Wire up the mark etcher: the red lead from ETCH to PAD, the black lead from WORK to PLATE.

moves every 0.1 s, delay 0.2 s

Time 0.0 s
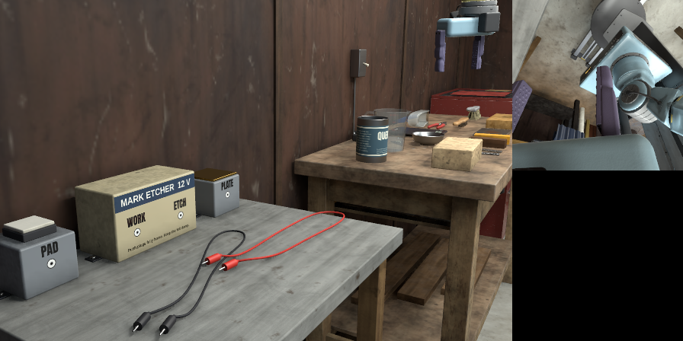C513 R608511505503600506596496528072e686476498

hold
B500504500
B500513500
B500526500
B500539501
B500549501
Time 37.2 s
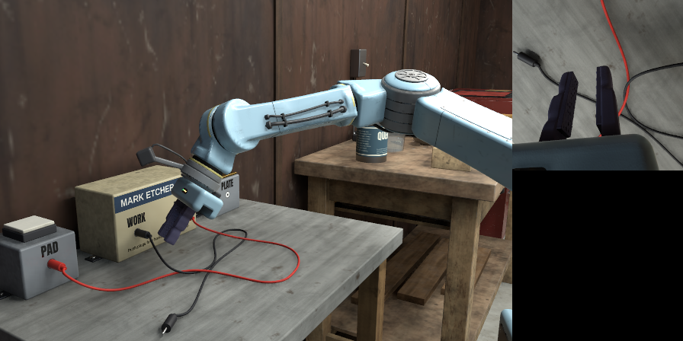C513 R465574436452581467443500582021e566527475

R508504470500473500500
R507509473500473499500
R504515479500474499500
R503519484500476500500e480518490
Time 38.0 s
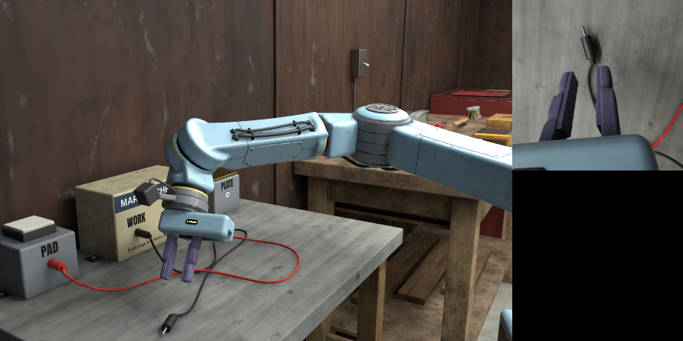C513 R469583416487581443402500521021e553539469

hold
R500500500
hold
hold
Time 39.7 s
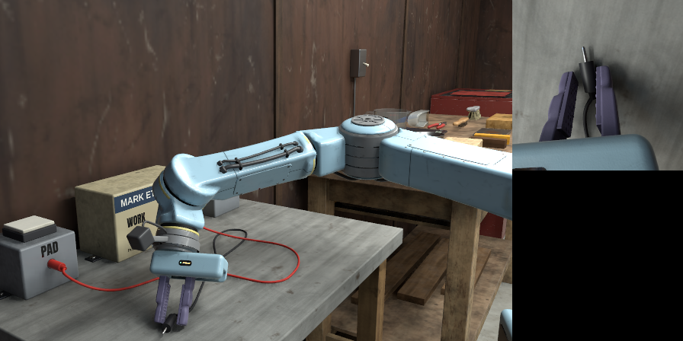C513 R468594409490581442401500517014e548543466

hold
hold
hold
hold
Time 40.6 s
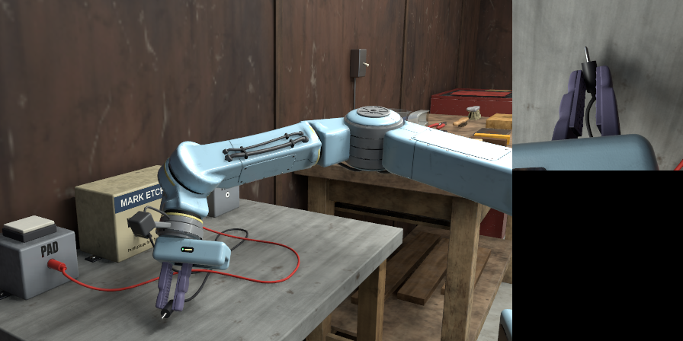C513 R469588411486581443403500524012e550539467

R511486548499523500500
R512496553500524500500
R513499553500524500500e537482514
R513499553500524500500
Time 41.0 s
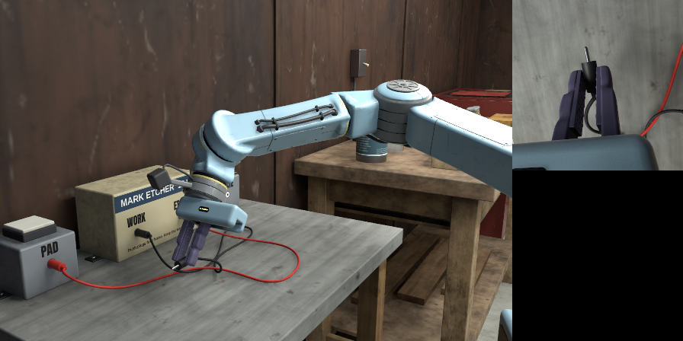C513 R473579432466581453419500559012e569527477

R513500554500524500500
R513500554500524500500
R513500554500524500500
R514500554500524500500e523481500
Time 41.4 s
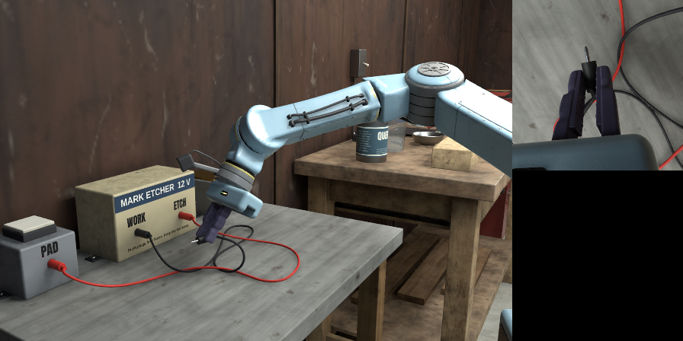C513 R479579456451581468446500584012e583519480

R514500554500523500500e519481497
R514500555501524500500
R514500555501524500500
R515499554500524500500
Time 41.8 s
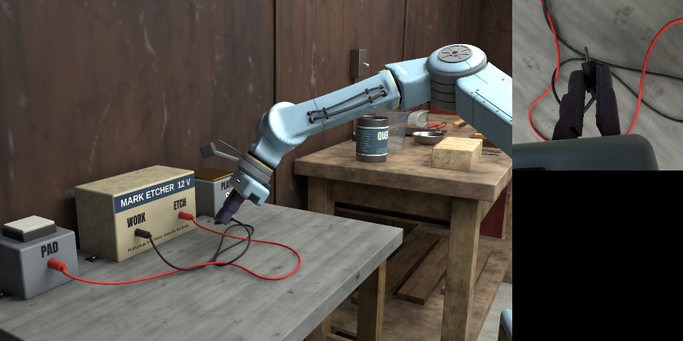C513 R486579480443581488480500598012e592512480

R515500555500524500500
R515500555500524500500e500486493
R515500554500524500500e496488493
R515499554500524500500e497496497
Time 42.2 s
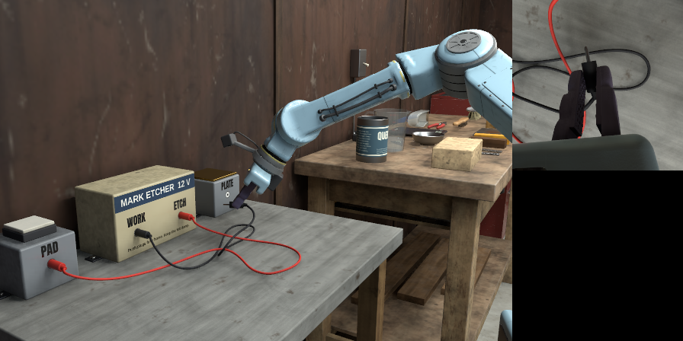C513 R492579504443581509516500599012e594506478

R513501552500523500500e497506502
R504506546501519500500e490514505
R494511536501514500500e484521506
R488513524500509500500e483524506
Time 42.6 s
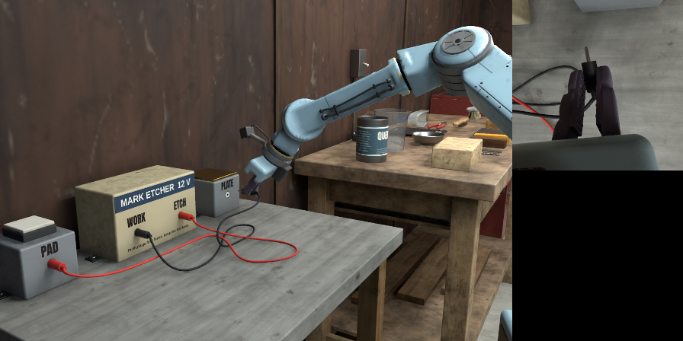C513 R497580526449581528548500588012e592509478

R486512514500505500500e485521504
R491507505
hold
hold
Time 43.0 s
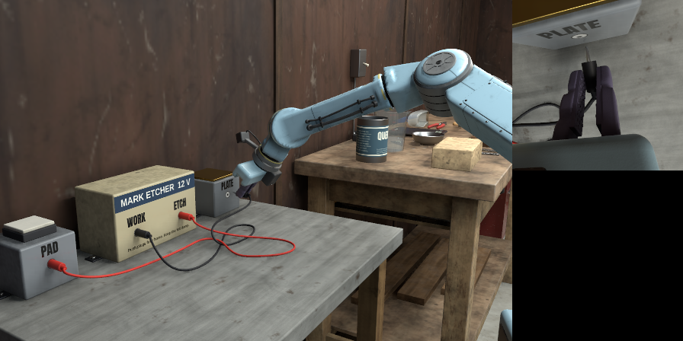C513 R493584534452581533556500583012e586517480

hold
hold
R499500500
hold
hold
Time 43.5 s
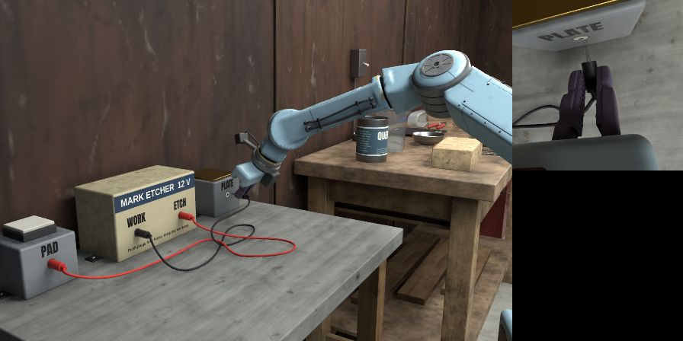C513 R493584533452581533556500583012e586517480

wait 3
R499501499
R497502499
R496502500499499499500
R496501502
R495501504500500500500
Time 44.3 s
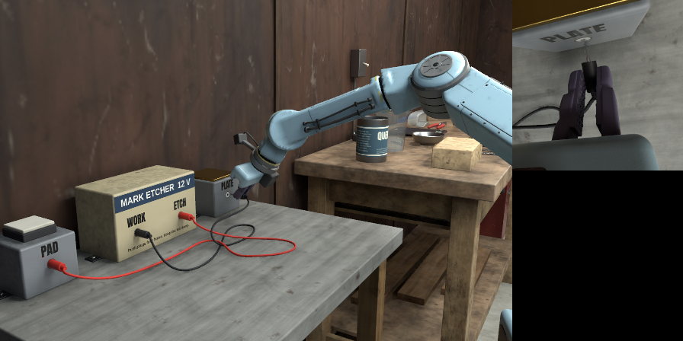C513 R492585533452581533556500583012e584518480

R494500504
R493500505
R492501506
R492501506
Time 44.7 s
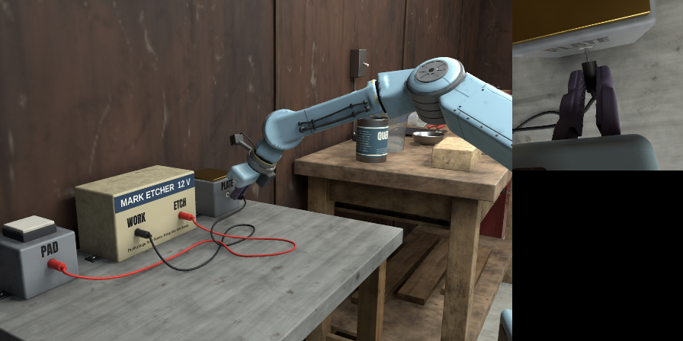C513 R490585534452582532555500583012e582521481

R493501506
hold
hold
R499501501
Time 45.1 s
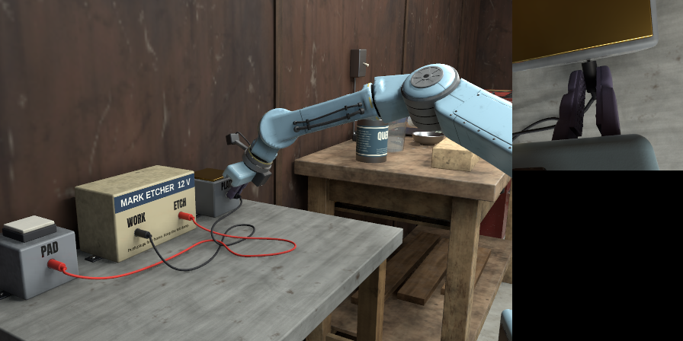C513 R488585536452582531555500584012e580523481

R501501500
R502501499
hold
hold
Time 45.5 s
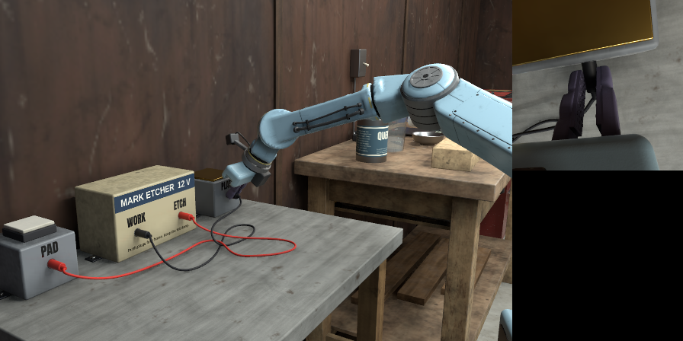C513 R488585536452581532555500583012e581522481

R502500499500500499510
R502500499500500499509
hold
hold
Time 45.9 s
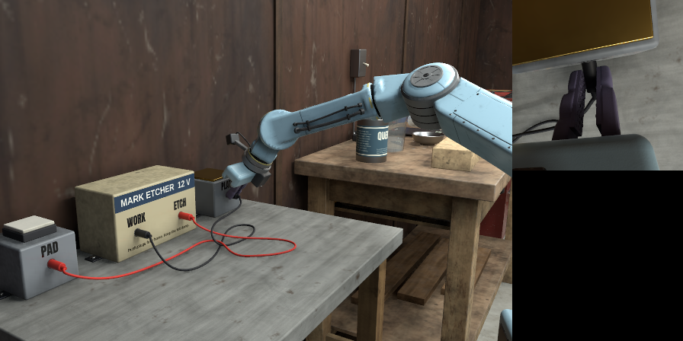C513 R488585536452581533556500583013e581522481

hold
R501499501
R502497501500500500540
R507492498500500500540
R511485493500500500540
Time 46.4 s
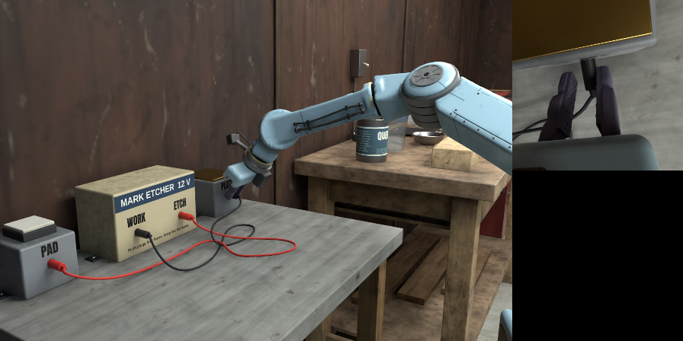C513 R488585536452582532555499583021e582522481

R519477487500500500540
R525471482500500500532e527462491
R530467480e530459488
R530467479e531461486
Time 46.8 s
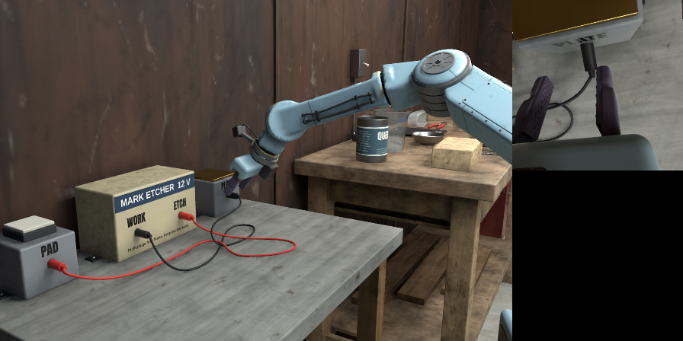C513 R493579533452582533556499583054e587514480

R530468480e530464484
R528470481e528469484
R521477485e522478487
R514485491e514486491
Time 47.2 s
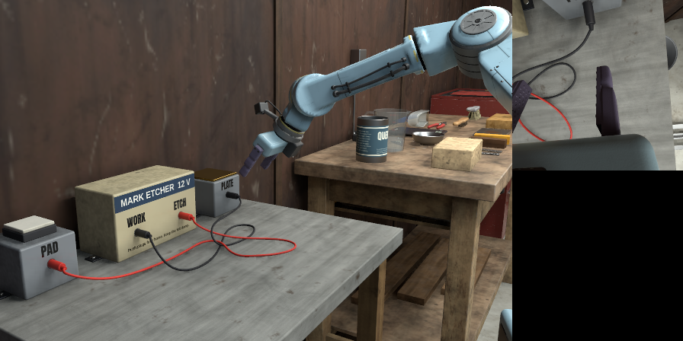C513 R508563523452581533556499583072e603493472

R506493496e507494496
Re502498499
R500501500
hold
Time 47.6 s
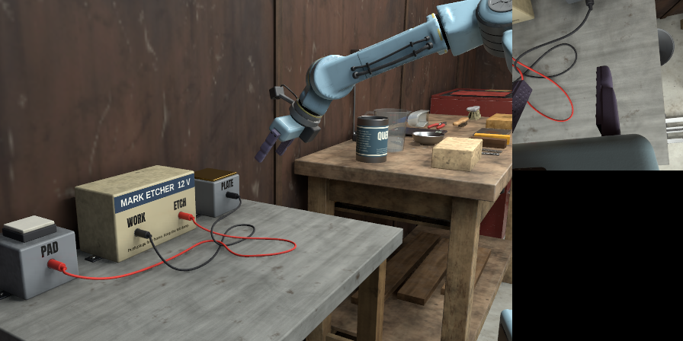C513 R513557519452581533556499583072e607490469

hold
hold
hold
hold
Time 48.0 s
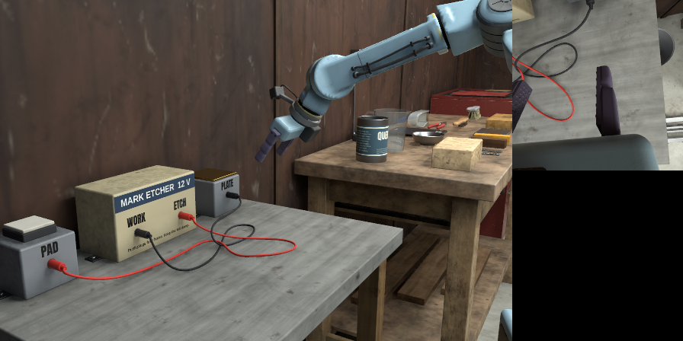C513 R513557519452582533556500583072e607490469

hold
hold
hold
hold
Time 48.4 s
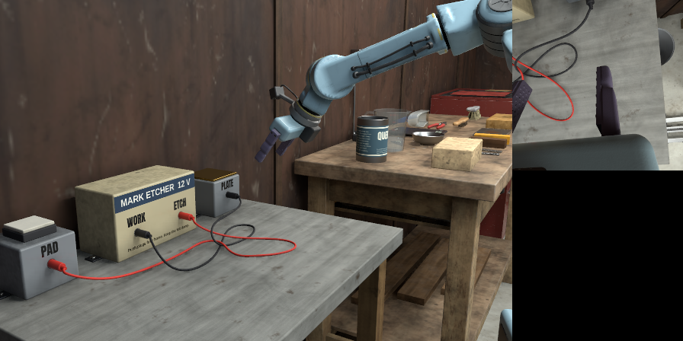C513 R513557519452582533556500583072e607490469

done
